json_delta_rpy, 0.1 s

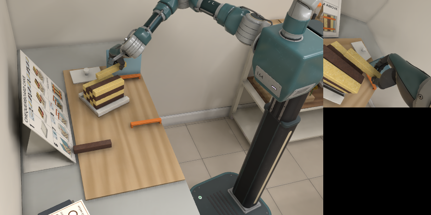R 453 -507 170, -19 -17 -97, 26 -96 12, 17, tips 15 30 124, 23 63 125, 6 62 124, -10 42 56, -22 42 51. Base. Camera 975 659 1128, -41 -61 -68, -87 48 10

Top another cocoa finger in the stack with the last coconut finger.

{"arm": {"position": {"x": 0.8, "y": -0.9, "z": -5.1}, "rotation": {"roll": 0.5, "pitch": -0.7, "yaw": 0.0}, "grip": 0.03}}
